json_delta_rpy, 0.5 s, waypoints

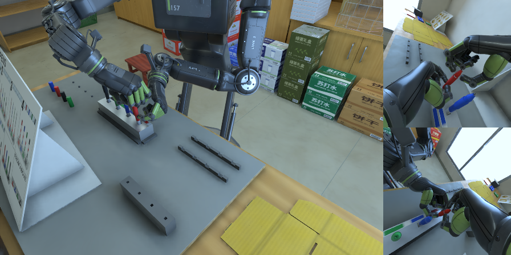R 492 -32 942, -4 4 -100, -22 97 4, 7, tips 18 31 106, 18 62 108, 6 43 74, -10 40 66, -21 39 59. L 495 -34 899, 81 -44 -39, -48 -88 0, 0, tips 17 -35 106, 19 -56 108, 7 -45 62, -10 -43 55, -22 -42 51. Base. Camera 981 314 1361, -71 -26 -66, -32 95 -3

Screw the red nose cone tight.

{"right": {"position": {"x": -1.7, "y": 2.1, "z": 0.2}, "rotation": {"roll": 0.9, "pitch": -1.8, "yaw": 45.4}, "grip": 0.02, "thumb": {"thumb_x": 0.0, "thumb_y": 3.1, "thumb_z": 0.1}, "index": {"index_x": 0.8, "index_y": -6.2, "index_z": -1.7}, "middle": {"middle_x": -0.8, "middle_y": 0.1, "middle_z": -0.1}, "ring": {"ring_x": -0.1, "ring_y": -0.1, "ring_z": 0.0}, "little": {"little_x": -0.4, "little_y": 0.0, "little_z": -0.7}}, "left": {"position": {"x": -0.6, "y": 0.7, "z": -1.1}, "rotation": {"roll": 0.0, "pitch": 0.1, "yaw": 0.0}, "thumb": {"thumb_x": 1.9, "thumb_y": -10.1, "thumb_z": -4.5}, "index": {"index_x": 3.4, "index_y": 13.0, "index_z": -8.7}, "middle": {"middle_x": 0.0, "middle_y": 0.0, "middle_z": -0.1}, "ring": {"ring_x": -0.1, "ring_y": -0.3, "ring_z": -0.2}, "little": {"little_x": 0.5, "little_y": 0.5, "little_z": 0.7}}, "base": {"forward": -0.1, "left": -0.1, "turn_left": 0.0}}
